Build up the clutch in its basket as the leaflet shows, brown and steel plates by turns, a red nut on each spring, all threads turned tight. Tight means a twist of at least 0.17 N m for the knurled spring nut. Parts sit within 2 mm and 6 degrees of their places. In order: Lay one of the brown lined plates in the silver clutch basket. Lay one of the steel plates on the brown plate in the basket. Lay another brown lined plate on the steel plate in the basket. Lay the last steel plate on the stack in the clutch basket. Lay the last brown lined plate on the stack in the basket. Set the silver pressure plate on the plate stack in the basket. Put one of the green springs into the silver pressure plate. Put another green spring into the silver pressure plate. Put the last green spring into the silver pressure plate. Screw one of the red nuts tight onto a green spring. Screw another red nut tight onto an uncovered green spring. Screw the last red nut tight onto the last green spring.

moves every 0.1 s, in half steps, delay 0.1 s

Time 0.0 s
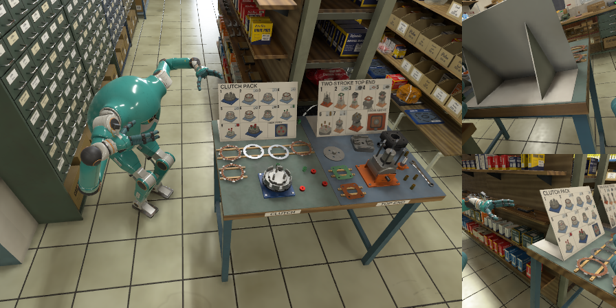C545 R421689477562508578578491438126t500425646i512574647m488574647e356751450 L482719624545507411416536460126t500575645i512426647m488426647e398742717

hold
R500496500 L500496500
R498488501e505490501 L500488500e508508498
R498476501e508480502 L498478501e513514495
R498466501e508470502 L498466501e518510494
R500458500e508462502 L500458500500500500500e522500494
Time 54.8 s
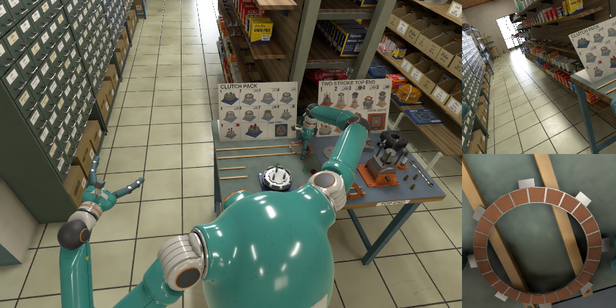C545 R609750521497600501519500598126t500427645i512572646m488572646e629665453 L423670399519507598591536480126t500575645i512426647m488426647e423720292

Rt500511500i500487500m500487501
Rt500501502i500496502m500498502
Rt500505504i500491504m500496503
Rt500512504i500487504m500492503
Rt500514503m500491502
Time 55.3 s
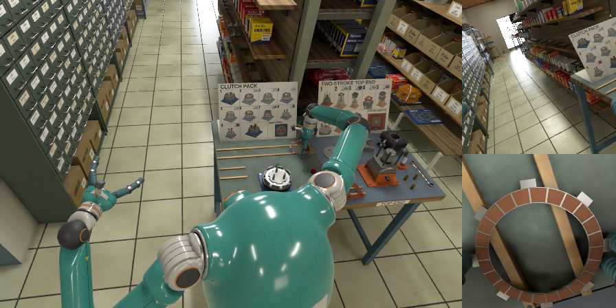C545 R609750521498600501519499598117t500432646i512567646m488565647e629664453 L423670399519507598591536480126t500575645i512426647m488426647e423720292

Rt500514502i500486502m500490501
Rt500514502i500485502
Ri500483503
Rt500514502i500481503
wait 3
R499502498
R499480498
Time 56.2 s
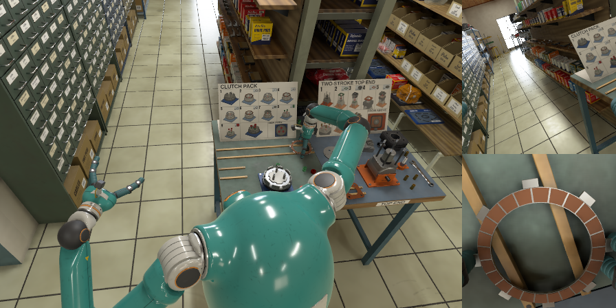C545 R609750521498600501519499598113t500435646i512568646m488562647e629664453 L423670399519507598591536480126t500575645i512426647m488426647e423720292

R498452497
R491422484498496501500
R479414468498492501500
R464428447500492500500
R453452428499492498500
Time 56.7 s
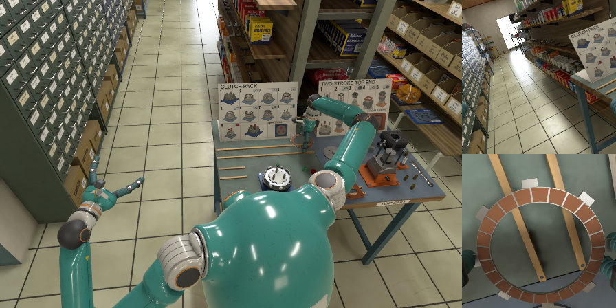C545 R605734516497600501516500599112t500434646i512567646m488560647e633658450 L423670399519507598591536480126t500575645i512426647m488426647e423720292

R447470417499492498500
R444478415498492501500
R440482412498492501500i500480503m500496501
R442484411498492501500e516482479
R442484411498492501500e510484485
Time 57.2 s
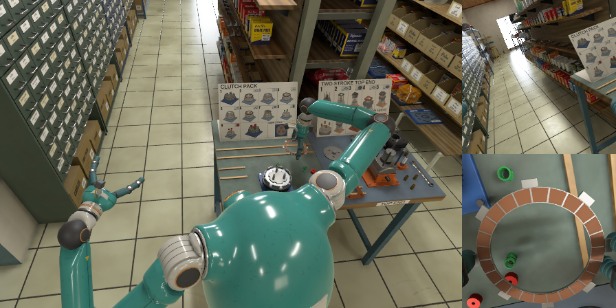C545 R590726493498600500508500600112t500434646i512567646m488560647e641652441 L423670399519507598591536480126t500575645i512426647m488426647e423720292

R443484413498492501500e506490490
R443486413498492501500e501494495
R444484415498492501500e497492502
R446486418500492500500e491490508
R449494423500492500500e486492512
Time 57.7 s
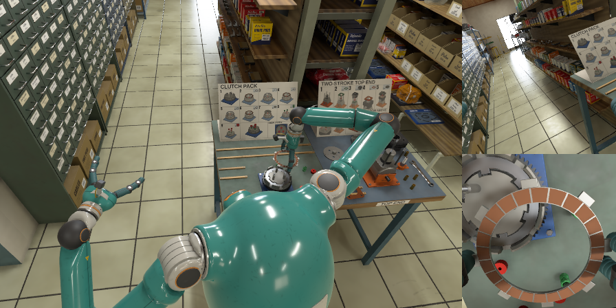C545 R575722469498600500501500600112t500434646i512567646m488560647e642648438 L423670399519507598591536480126t500575645i512426647m488426647e423720292

R463506445498494501500e486496515
R479516468
R490514487498498501500
hold
hold
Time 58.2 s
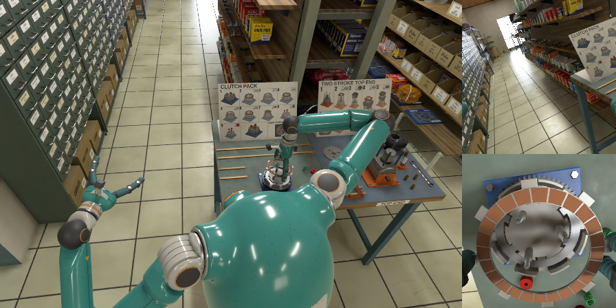C545 R568724459497600500497500600112t500434646i512567646m488560647e639648441 L423670399519507598591536480126t500575645i512426647m488426647e423720292

hold
R501522497497500499500t500514502m500497500
R500542496495500496500t500511502i500485503m500498500
R499544498t500504501i500495501m500499500
R500532500t500499500i500501500m500501500
R500516500t500498500i500502500m500502500
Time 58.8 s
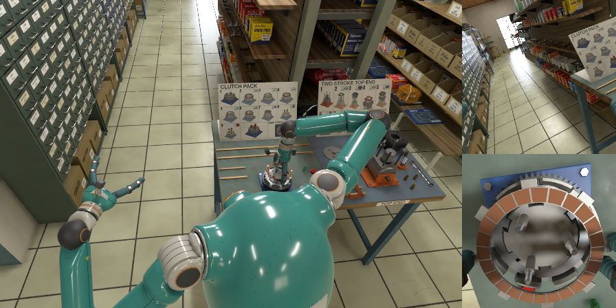C545 R568731458499600497497502600113t500433646i512567646m488560647e637650444 L423670399519507598591536480126t500575645i512426647m488426647e423720292

Rt500497500i500503500m500504500
R500500500t500496500i500504500m500505500
Rt500495500i500505501m500510500
Ri500503501m500509500
Ri500500501
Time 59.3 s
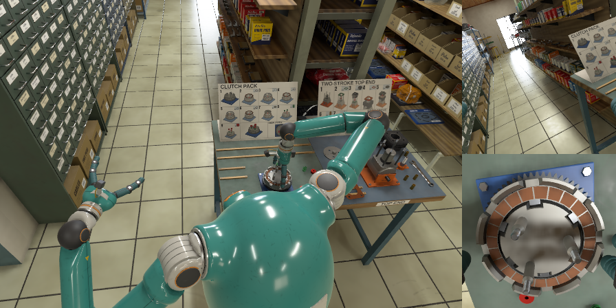C545 R568733458499600498497502600125t500428646i512573646m488567647e637650444 L423670399519507598591536480126t500575645i512426647m488426647e423720292

R503496501
R512478509
R527462519500496500500t500504500i500495500m500497500
R552470534500488500500t500512500i500488500m500489500
R575490549500482500500i500488500
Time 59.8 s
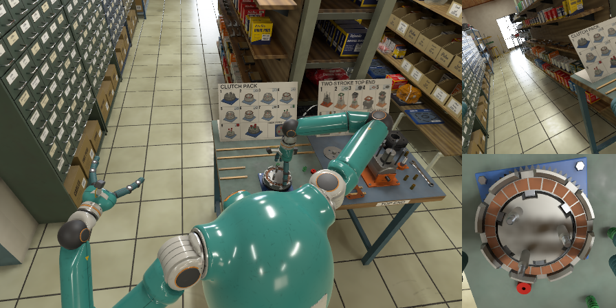C545 R571728460499600498496502600126t500427646i512572647m488572647e639649441 L423670399519507598591536480126t500575645i512426647m488426647e423720292

R584504557500478500500t500510499i500489499m500490499
R586510556500478500500t500507499i500489499m500490499
R586512556500478500500t500506500i500488500m500490500
R586512556502478499500t500505500i500488500m500489500
R584512557502478499500t500506500i500494501m500490500
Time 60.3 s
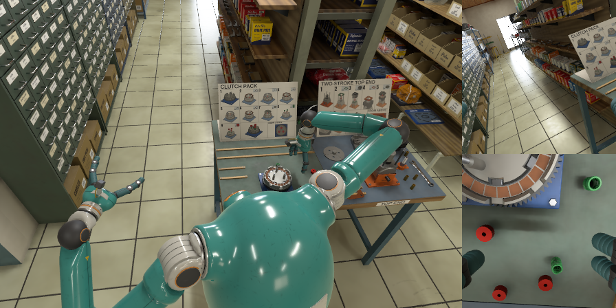C545 R592729475499600498477502597094t500442645i512553646m488555647e648650431 L423670399519507598591536480126t500575645i512426647m488426647e423720292

R584512557501478497500t500508500i500495500m500496500
R584512557502478499500t500509500m500496500
R586512556500478500500t500499500i500497500m500498500
R586510556500480500500t500502500i500494500m500493500
R583510556502478499500t500503500i500499500m500499500
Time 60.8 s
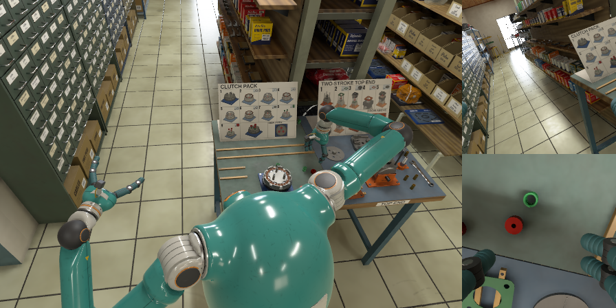C545 R616732490500600498458501591077t500451646i512545646m488546647e650651429 L423670399519507598591536480126t500575645i512426647m488426647e423720292

R583512556502478499500t500504500i500499500m500498500e486506520
R584512557502478499500t500503500i500503500m500502500e481506527
R582510557503478501500i500502500
R579512552502480499500
R564510542502486499500
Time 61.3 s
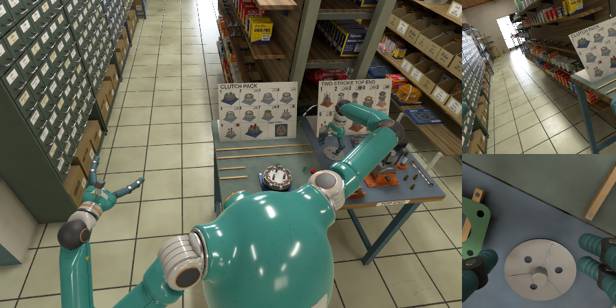C545 R639735506499600499441500580073t500454646i512544647m488544647e646654436 L423670399519507598591536480126t500575645i512426647m488426647e423720292

R546506531502490499500
R525502515
R507500505
hold
R498500501500500500500
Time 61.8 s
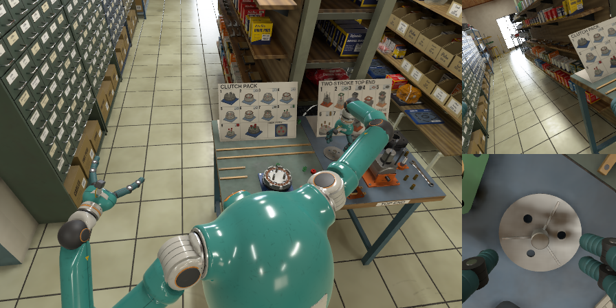C545 R649736512500600500435500576073t500454646i512544646m488544647e642658441 L423670399519507598591536480126t500575645i512426647m488426647e423720292

hold
hold
R503532501499500503500t500504500i500496500m500496500
R507560500499498503500t500512500i500488500m500488500
R507560500t500512500i500488500
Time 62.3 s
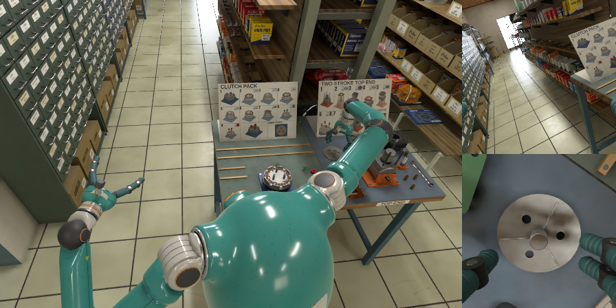C545 R649738513499600500434499576072t500455646i512543646m488544647e642659442 L423670399519507598591536480126t500575645i512426647m488426647e423720292

R503540501t500512500i500488500m500488500
R500520500t500501500i500499500m500499500
Rt500506499i500496499m500495499
Rt500504500i500497500m500496500
Rt500505500i500495500m500495500
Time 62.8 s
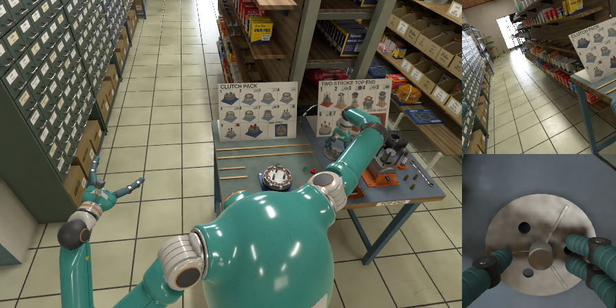C545 R650748513499600500434499575047t500467646i512531646m488532647e641664444 L423670399519507598591536480126t500575645i512426647m488426647e423720292

Rt500505500i500496500m500495500
R500500500t500505500i500495500m500495500
Rt500505500i500496500m500495500
Rt500505500i500496500m500495500
Rt500505500i500496500m500495500
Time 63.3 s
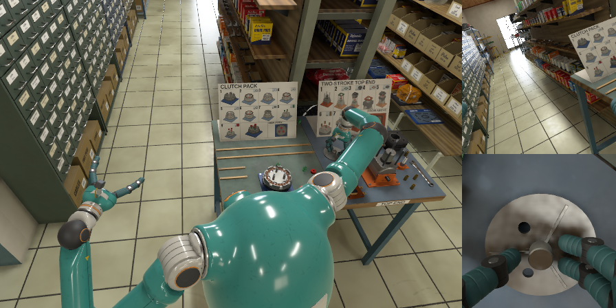C545 R650748513499600500434499575031t500476645i512525646m488524647e641664444 L423670399519507598591536480126t500575645i512426647m488426647e423720292

Rt500505500i500496500m500495500
Rt500505500i500496500m500495500
Rt500505500i500496500m500495500
Rt500505500i500496500m500495500
Rt500499500i500496500m500495500
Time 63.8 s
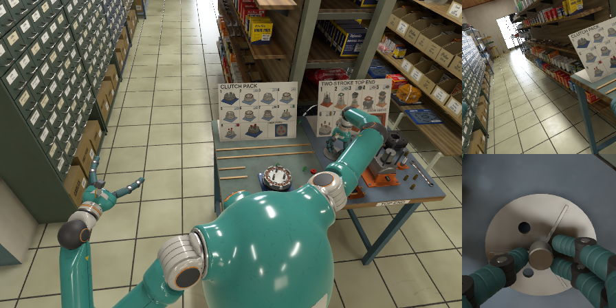C545 R650748513499600500434499575018t500483646i512519646m488517647e641664444 L423670399519507598591536480126t500575645i512426647m488426647e423720292

Ri500496501m500500499
Ri500496500m500500499
Ri500495500
Rt500504499i500497499m500497500
Rt500509497i500494497m500494498
hold
Rt500509497i500494498m500494498
Rt500510496i500493497m500493497
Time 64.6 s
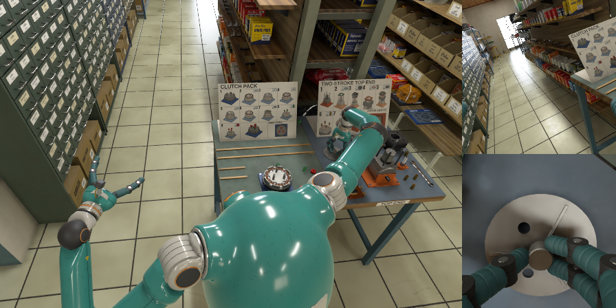C545 R650748513499600500434499575013t500484645i512513646m488514646e641664444 L423670399519507598591536480126t500575645i512426647m488426647e423720292

Rt500511496i500492497m500492497
hold
R500496500
R495478496
R485456490500502500500
R460450475500510500500
R435452457500516500500i500491497m500491497
R421460448500516500500t500513495i500490497m500490497
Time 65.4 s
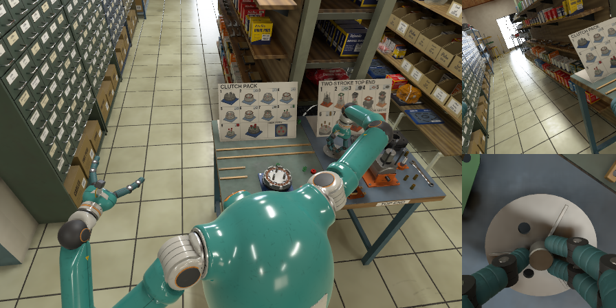C545 R646741510499600500436499577012t500484645i512513646m488514646e644659440 L423670399519507598591536480126t500575645i512426647m488426647e423720292

R418468446500516500500t500514494i500489496m500489496
R415474445500518500500t500515493m500488495
R415474445500518500500
R417474444498518501500i500488495
R418474446499518503500
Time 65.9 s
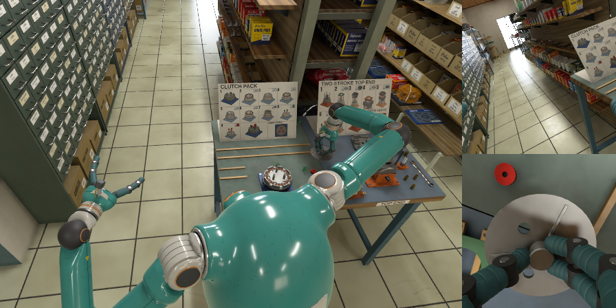C545 R624732496499600501449499586012t500485645i512513646m488514646e650652429 L423670399519507598591536480126t500575645i512426647m488426647e423720292

R418474446498518501500
R417474444498518501500
R415474445500518500500
R418474446500518500500
R418474446498516501500
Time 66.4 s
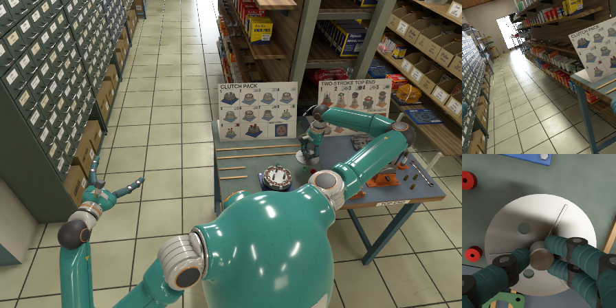C545 R601726481499600501464499593011t500485645i512513646m488514646e651650427 L423670399519507598591536480126t500575645i512426647m488426647e423720292

R416474447499516503500e482490520
R417474444501518502500e476488526
R418474446500518500500e471488533
R420480447498518501500e465492539
R426482453500516500500e462490538
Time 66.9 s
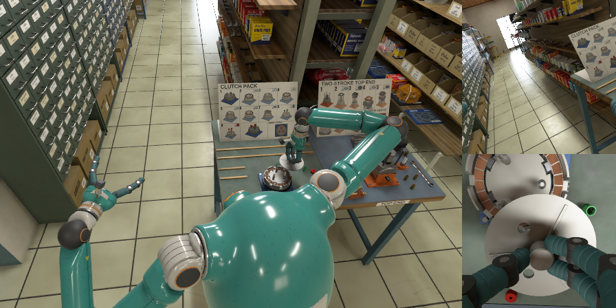C545 R579719466499600501479499598011t500485645i512513646m488514646e645648434 L423670399519507598591536480126t500575645i512426647m488426647e423720292

R448500466500510500500e467492531
R470512480498506501500
R489510493
hold
R500500500
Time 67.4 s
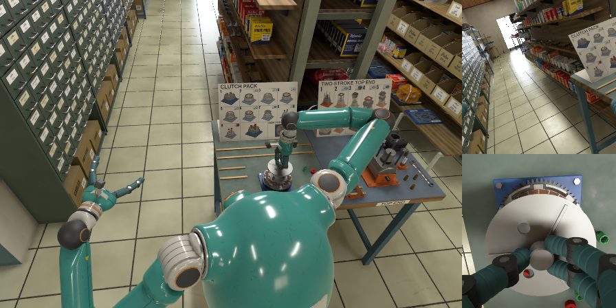C545 R566719458499600500488500599011t500485645i512513646m488514646e638646441 L423670399519507598591536480126t500575645i512426647m488426647e423720292

hold
R500500500
R500506500504504500500
R499514498506506499500
R499522498
R500526500502500499500
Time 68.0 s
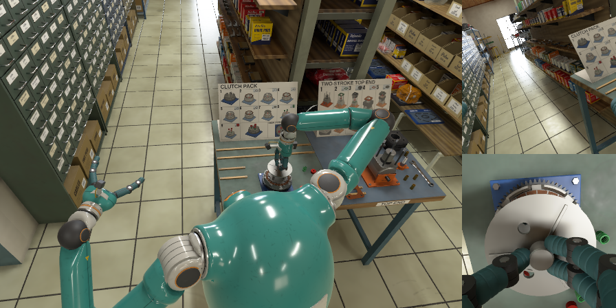C545 R566720458499600503490497599011t500485645i512513646m488514646e638647441 L423670399519507598591536480126t500575645i512426647m488426647e423720292

R498530501
R500532500
R500534500
R500532500
R500526500
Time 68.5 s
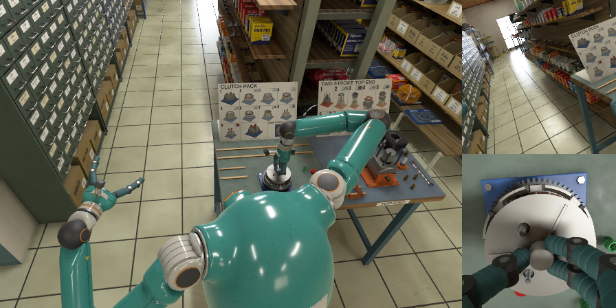C545 R566729458500600503490497599011t500485645i512513646m488514646e637649444 L423670399519507598591536480126t500575645i512426647m488426647e423720292

R500520500t500510496i500491497m500490496
R500512500t500504499i500497499m500497499
Rt500499500i500501500m500501500
Rt500498500i500502500m500502500
Rt500497500i500503500m500503500
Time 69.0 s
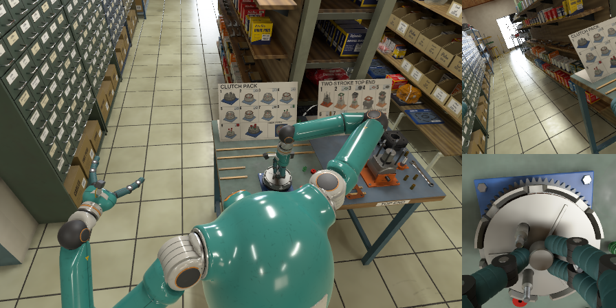C545 R566733458499600503490497599013t500484645i512514647m488515646e636651445 L423670399519507598591536480126t500575645i512426647m488426647e423720292

Rt500497500i500504500m500504500
hold
Rt500498500i500504500m500504500
Rt500498500
Rm500504501
Ri500503501m500504501
Rt500499500i500504501
hold
R499496503t500498500i500507501m500507501
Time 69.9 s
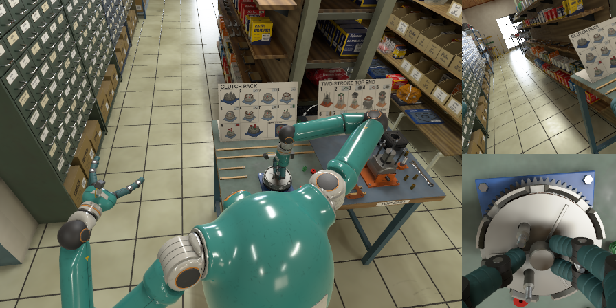C545 R566733458499600503490497599021t500479645i512517646m488518646e636651445 L423670399519507598591536480126t500575645i512426647m488426647e423720292

R499472503t500498500i500508501m500508501
R496444505503500501500i500508501m500508501
R482424508513496506500i500504500
R465422516524494514500i500499500m500499500
R445436525532492519500i500497500m500497500
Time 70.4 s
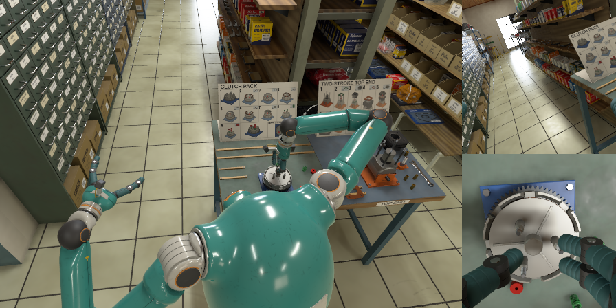C545 R564721459496599510489489599031t500477645i512525647m488526647e638648442 L423670399519507598591536480126t500575645i512426647m488426647e423720292

R430454534538492522500m500496500e481486511
R418468538541490523500e469490523
R415476540541490523500e462494529
R415480540539490524500
R415482540539490524500
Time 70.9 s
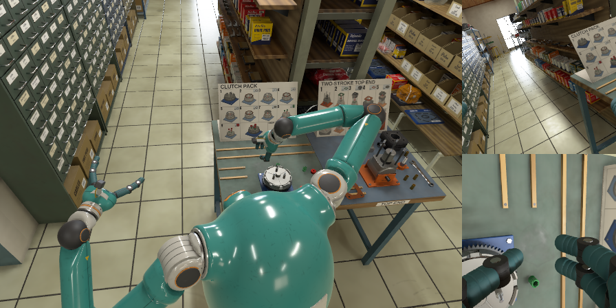C545 R543710470475587543487453587028t500477645i512522647m488522647e632645446 L423670399519507598591536480126t500575645i512426647m488426647e423720292

R415482540542490524500
R416482539541490523500
R426484536535492521500
R443488529528494516500
R468494516517496509500
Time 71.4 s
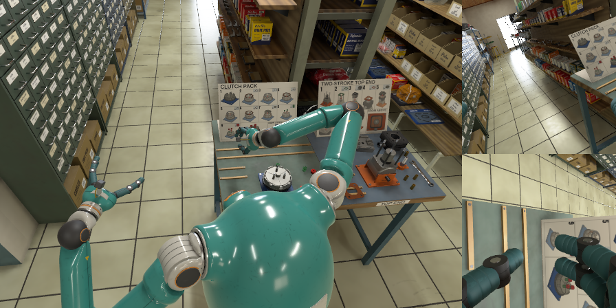C545 R521705481456561566492425565028t500477645i512522647m488522647e619650456 L423670399519507598591536480126t500575645i512426647m488426647e423720292

hold
R501498502501500502500
hold
hold
R500502500 B499499502
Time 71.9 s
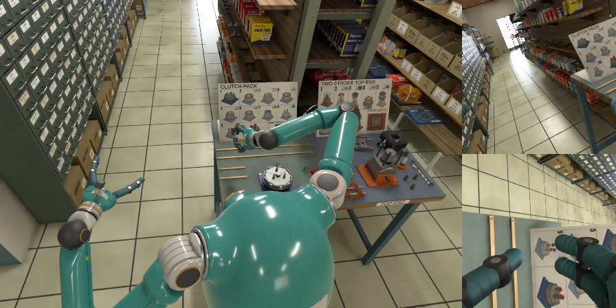C545 R519704482454557568494421562028t500477645i512522647m488522647e616652458 L423670399519507598591536480126t500575645i512426647m488426647e423720292

B496496505
B493492508
B490488511
B488485515
B486483518
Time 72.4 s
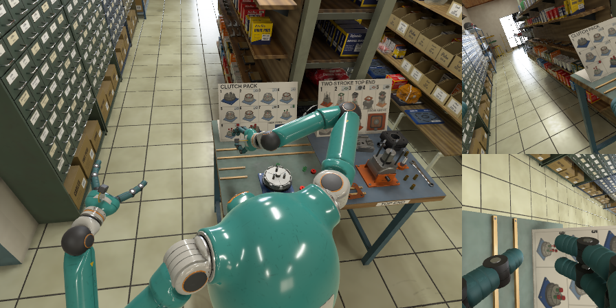C545 R520704480452557567492421561028t500477645i512522647m488522647e617652458 L426670394516507598592536482126t500575645i512426647m488426647e428720288

B483480521
B481477523
B479474526
B477472529
B475469532
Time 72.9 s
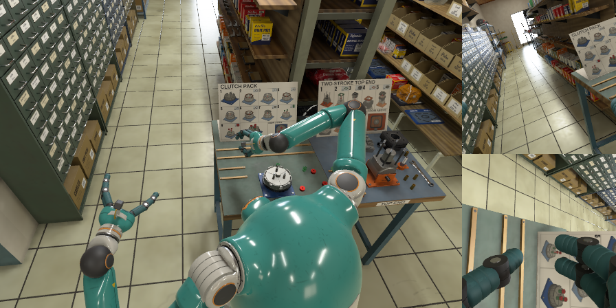C545 R524704475446557562487421560028t500477645i512522647m488522647e623652461 L438670381507507599593536491126t500575645i512426647m488426647e448720276

B473467534
B472466535
B471464537
B470462538
B469461540
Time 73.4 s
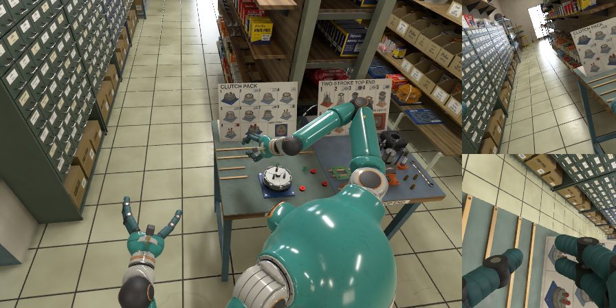C545 R531704467439557555479421558028t500477645i512522647m488522647e631652467 L459670363494507600593536503126t500575645i512426647m488426647e481720260

B469460541
B468460541
B467459541
B467459541
B468459541
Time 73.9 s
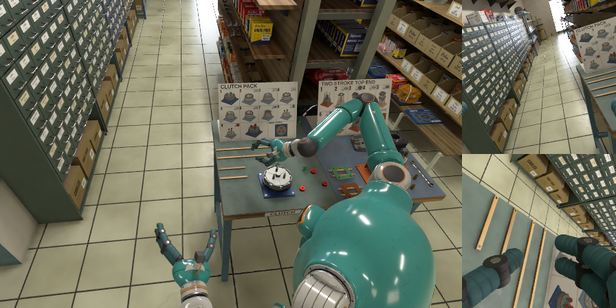C545 R541704460431557544470421554028t500477645i512522647m488522647e639652474 L485670345479507598592536517126t500575645i512426647m488426647e523720248

B468460541
B469461541
B470462539
B471463537
B472465535
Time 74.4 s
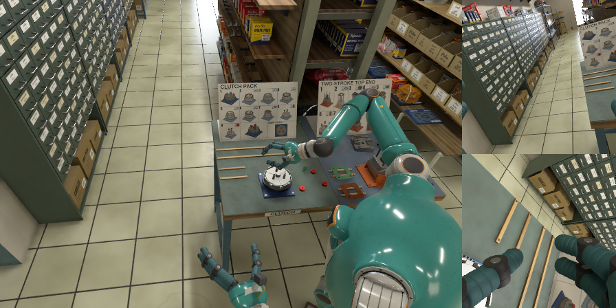C545 R552704454425557533462421549028t500477645i512522647m488522647e646652484 L514670333464507593588536531126t500575645i512426647m488426647e566720242

B473467534
B474469533
B476471530
B478473527
B481476524
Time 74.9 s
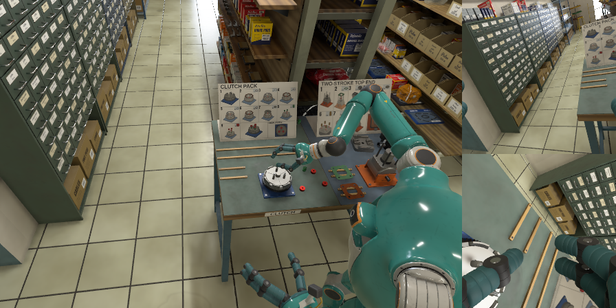C545 R561704450421557524457421544028t500477645i512522647m488522647e651652492 L538670325453507588584536542126t500575645i512426647m488426647e602720242

B483479522
B485482519
B487485516
B490488512
B493491509
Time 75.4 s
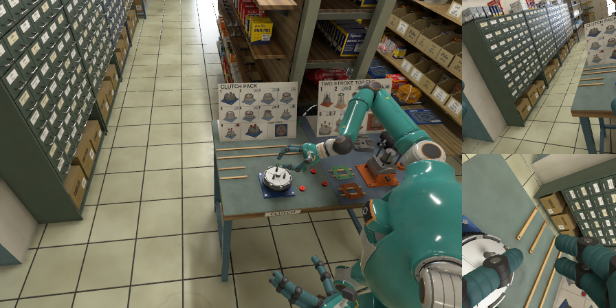C545 R566704449420557518453421541028t500477645i512522647m488522647e654652497 L553670323447507584580536548126t500575645i512426647m488426647e625720244

B495494506
hold
hold
hold
hold
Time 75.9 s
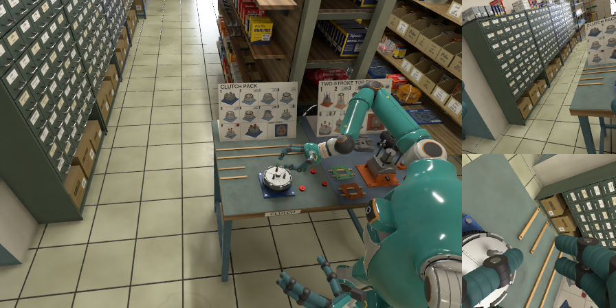C545 R567704449420557517453421540028t500477645i512522647m488522647e655652499 L556670322446507584580536549126t500575645i512426647m488426647e630720245

hold
hold
hold
hold
R501518522498500485500
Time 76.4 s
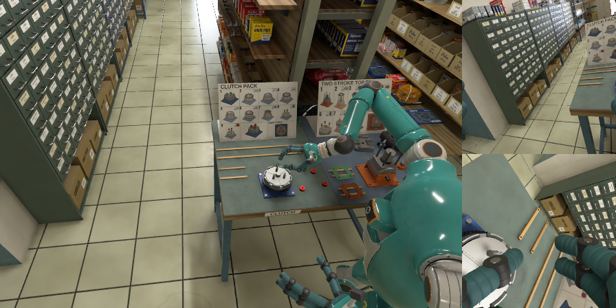C545 R567704449420557517453421540028t500477645i512522647m488522647e655652499 L556670322446507584580536549126t500575645i512426647m488426647e630720245

R504536546495500468500
R506546561491500457500
R504552567489500453500
R502554568490500450500
R504556571490500450500
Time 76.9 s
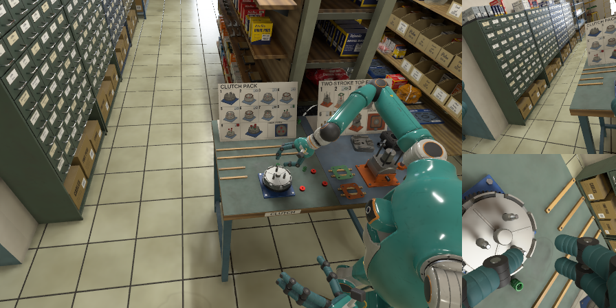C545 R569715463443581512430444545028t500477645i512522647m488522647e659650500 L556670322446507584580536549126t500575645i512426647m488426647e630720245

R505554569490500450500
R507556568489500449500
R505556564490500450500
R503558561492500454500
R502552543493500465500
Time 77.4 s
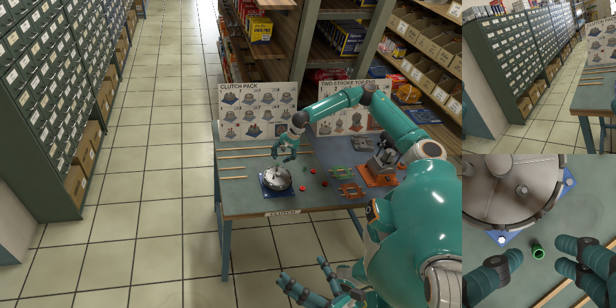C545 R571731481485599503414485548028t500477645i512522647m488522647e651654498 L556670322446507584580536549126t500575645i512426647m488426647e630720245

R501542525495500475500e459522482
R502522511
R499506503501500497500
R501502502
hold
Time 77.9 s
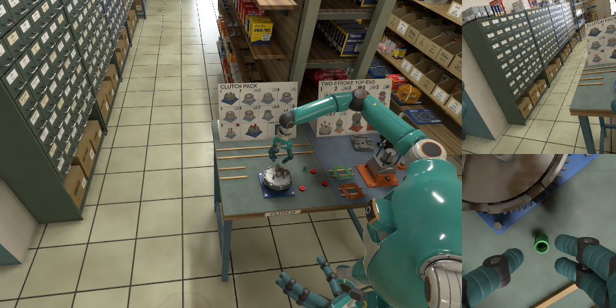C545 R571738485500600500413500549028t500477645i512522647m488522647e642659494 L556670322446507584580536549126t500575645i512426647m488426647e630720245

hold
hold
R503524505
R503546510t500503501i500495500m500495500
R502548508t500504501i500494500
R501532502i500494500m500495500
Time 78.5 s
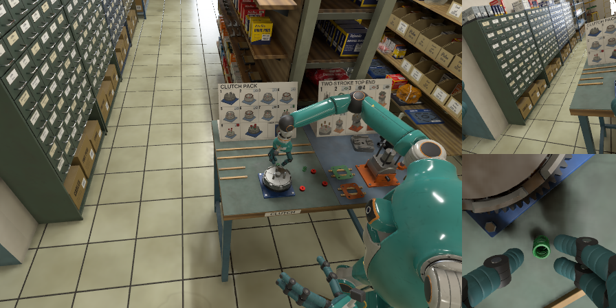C545 R572745487500600500413500549024t500478645i512520647m488520647e642662495 L556670322446507584580536549126t500575645i512426647m488426647e630720245

R500516500t500505500i500494500m500495500
Rt500506500i500494500m500495500
R500500500t500506500i500494500m500494500
Rt500506500m500495500
R500496500t500503499i500497499m500498499
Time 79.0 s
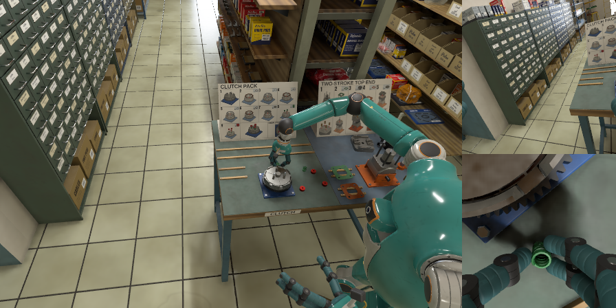C545 R572748487500600500413500549010t500485646i512512647m488513647e642664495 L556670322446507584580536549126t500575645i512426647m488426647e630720245

R500474500t500506497i500496498m500496498
R500446500t500508496i500494497m500494497
R498416497e511456498
R495402487t500509496i500493497m500492497e506450494
R488404463e495454487
